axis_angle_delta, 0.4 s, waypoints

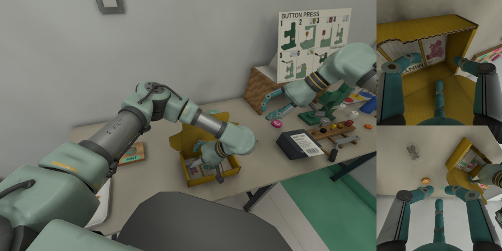R 603 -152 227, 0 50 -86, -50 75 43, 27, tips 0 -22 147, 18 11 146, -18 11 146. L 431 78 61, 10 54 -83, -86 47 21, 71, tips 0 40 146, 43 -22 147, -36 -20 147. Base. Head 16 45. Camera 106 21 595, 68 20 -71, 28 -96 0

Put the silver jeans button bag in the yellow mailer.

right position: -0.1 0.0 0.0; gripper: 2.7; index: 0.0 0.0 0.0; middle: 0.0 0.0 0.0
left position: -7.4 5.3 10.0; rotation: -0.17 -0.26 0.95 21.4; gripper: 6.8; thumb: 0.0 0.2 0.0; index: -0.6 0.1 0.0; middle: 0.0 -0.1 0.0
base: 0.0 0.0 0.0
head: 0.1 0.0
